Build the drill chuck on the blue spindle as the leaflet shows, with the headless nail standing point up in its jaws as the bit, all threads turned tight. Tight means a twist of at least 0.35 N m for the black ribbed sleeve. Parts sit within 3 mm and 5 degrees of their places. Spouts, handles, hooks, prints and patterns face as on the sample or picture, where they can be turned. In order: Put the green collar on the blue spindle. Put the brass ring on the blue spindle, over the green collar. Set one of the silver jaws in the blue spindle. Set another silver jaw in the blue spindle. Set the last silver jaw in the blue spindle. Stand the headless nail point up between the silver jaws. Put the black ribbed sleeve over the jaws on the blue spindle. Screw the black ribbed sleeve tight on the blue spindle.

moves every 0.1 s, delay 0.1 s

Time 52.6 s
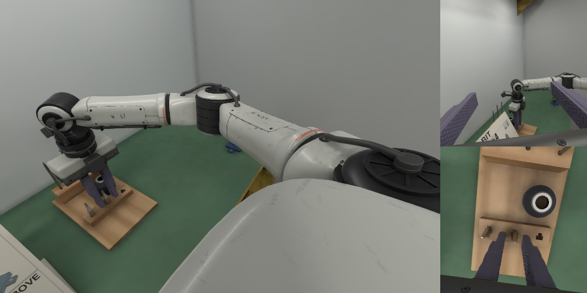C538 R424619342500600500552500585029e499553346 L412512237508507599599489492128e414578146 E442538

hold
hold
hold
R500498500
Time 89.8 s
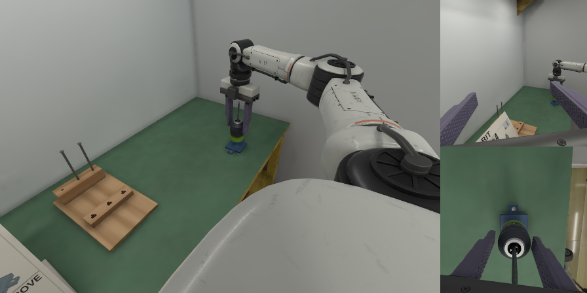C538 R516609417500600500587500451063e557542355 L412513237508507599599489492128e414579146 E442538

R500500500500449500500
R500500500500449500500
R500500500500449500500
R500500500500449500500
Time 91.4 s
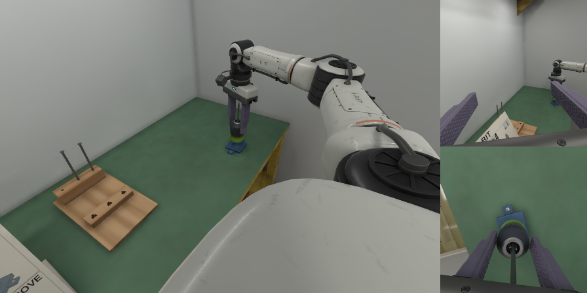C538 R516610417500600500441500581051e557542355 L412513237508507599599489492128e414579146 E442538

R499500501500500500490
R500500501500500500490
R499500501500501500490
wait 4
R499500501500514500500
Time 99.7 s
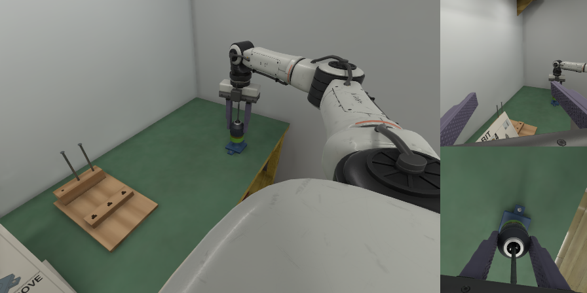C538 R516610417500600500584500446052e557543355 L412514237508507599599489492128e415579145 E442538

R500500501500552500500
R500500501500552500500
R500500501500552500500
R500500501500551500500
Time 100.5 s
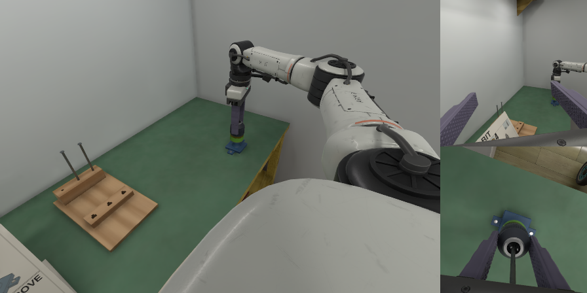C538 R516610417500600500454500411060e557542355 L412513237508507599599489492128e415579145 E442538

R500501499499503500500
R500500499500486500500
R500500500500471500500
R500500500500459500500
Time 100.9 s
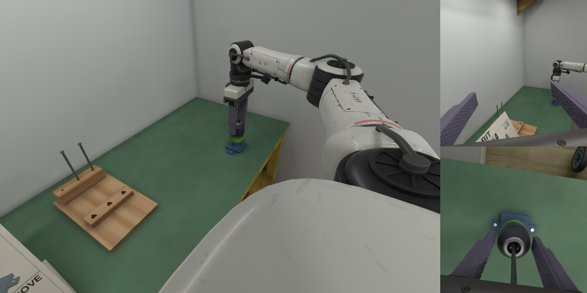C538 R516610417500600500458500409064e557542355 L412513237508507599599489492128e415579145 E442538

R500500500500451500500
R500500500500448500500
R500500500500448500500
R500500500500448500500
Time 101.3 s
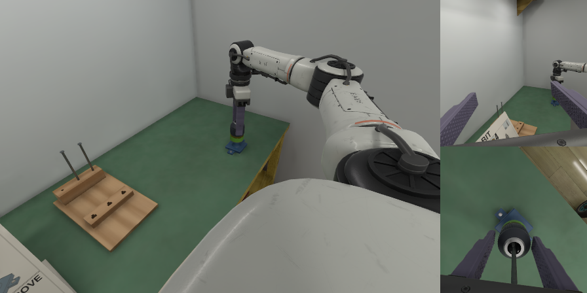C538 R516610417500600500530500405064e557543355 L412513237508507599599489492128e415579145 E442538

R500500500500448500500
R500500500500448500500
R500500501500448500500
R500500501500447500500
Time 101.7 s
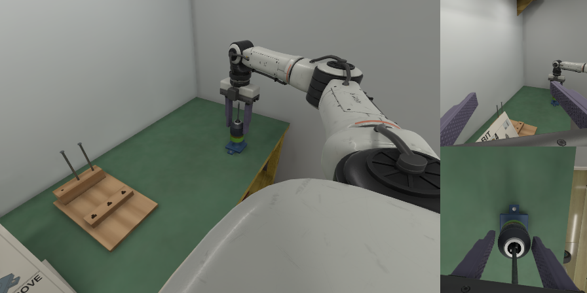C538 R516610417500600500589500454064e557543355 L412513237508507599599489492128e415579145 E442538

R500500500500447500500
R500500500500448500500e503496500
R500500500500448501500
R500499500500448501500
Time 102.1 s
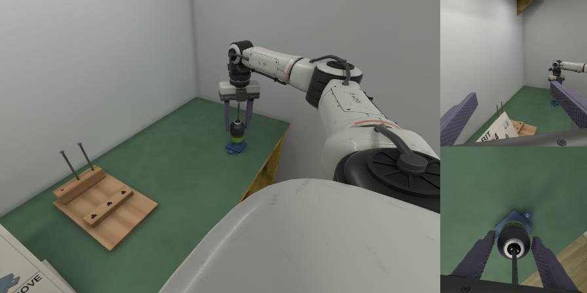C538 R516610418500600500595500532064e557542355 L412513237508507599599489492128e414579145 E442538

R501500500500448500500
R500501500500448500500
R499500500500448500500
R500500500500447500500
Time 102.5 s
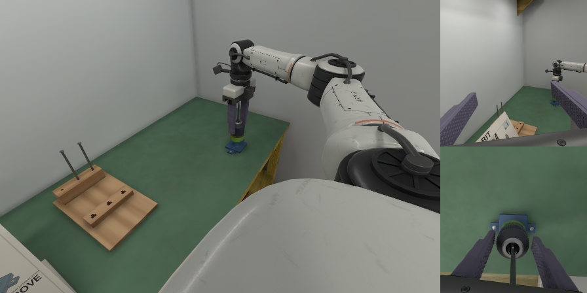C538 R516610417500600500544500590064e557542355 L412513237508507599599489492128e414579145 E442538

R500500500500447500500
R500500500500448500500
R500500500500448500500
R500500500500448500500
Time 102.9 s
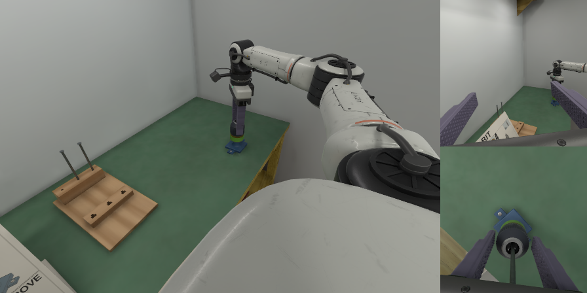C538 R516610417500600500466500594064e557542355 L412513237508507599599489492128e414579145 E442538

R500500500500449500460
R500500500500456500460
R500500500500467500460
R500500500500482500460
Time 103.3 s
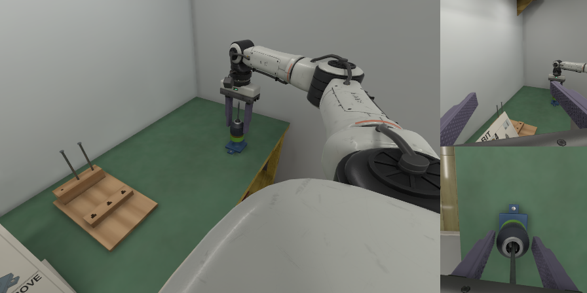C538 R516610417500600500413500550053e557543355 L412513237508507599599489492128e414579145 E442538

R499500500500494500490
R499500500500499500490
R499500500500500500490
hold
hold
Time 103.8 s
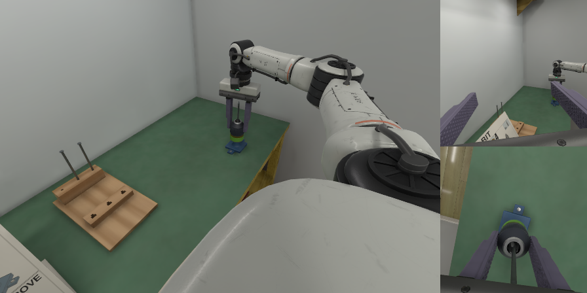C538 R516610417500600500408500540052e557543355 L412513237508507599599489492128e414579145 E442538

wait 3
R499500500500515500500
R499500500500530500500e501496501
R499500500500542500500
R499500501500550500500
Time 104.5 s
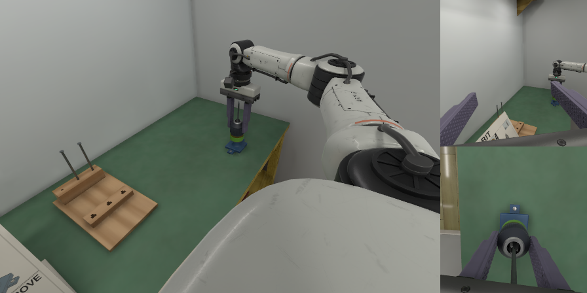C538 R516610417500600500431500572052e557542355 L412513237508507599599489492128e414579145 E442538

R499500501500553500500
R499500501500553500500
R499500501500553500500
R499500501500553500500
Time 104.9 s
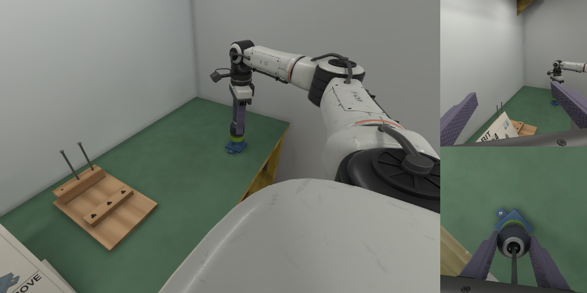C538 R516610417500600500504500600052e557542355 L412513237508507599599489492128e414579145 E442538

R499500501500554500500
R499500501500554500500
R499500501500553500500
R499500502500553500500
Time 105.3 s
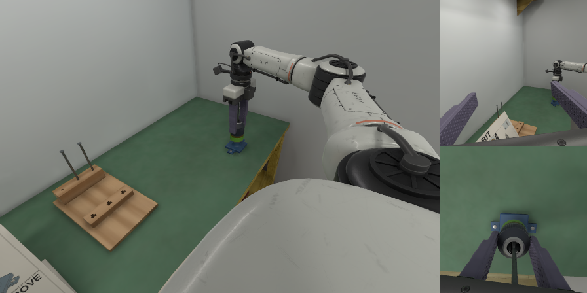C538 R516610417500600500574500567052e558542355 L412513237508507599599489492128e414579145 E442538

R499500502500554500500
R499500502500554500500
R499500502500553500500e498497502
R499500502500553500500
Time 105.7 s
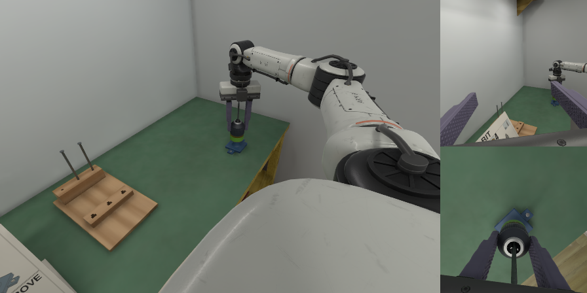C538 R516610417500600500600500493052e558542355 L412513237508507599599489492128e414579145 E442538

R500500502500554500500
R500500502500554500500
R500500502500554500500
R500500502500554500500
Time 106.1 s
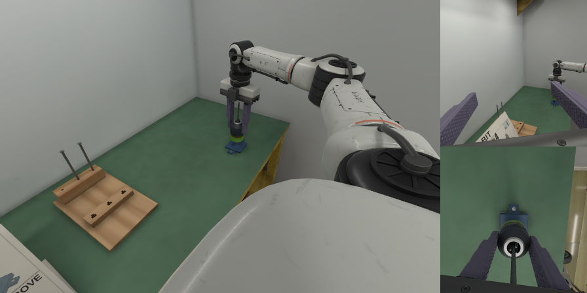C538 R516610417500600500566500425052e557542355 L412513237508507599599489492128e414579145 E442538

R500500502500557500500
R500500501500559500500
R499500501500552500500
R499500501500545500500
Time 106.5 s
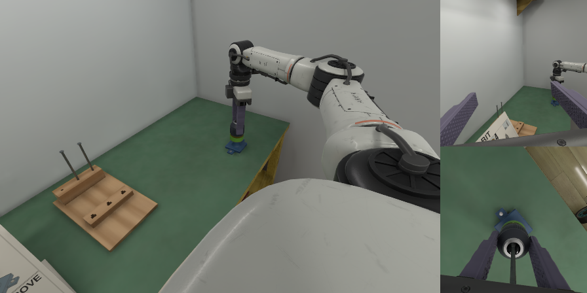C538 R515610417501600500503500400053e557543355 L412513237508507599599489492128e414579145 E442538

R500500501500530501490
R501500501500517501490
R502500501500510500490
hold
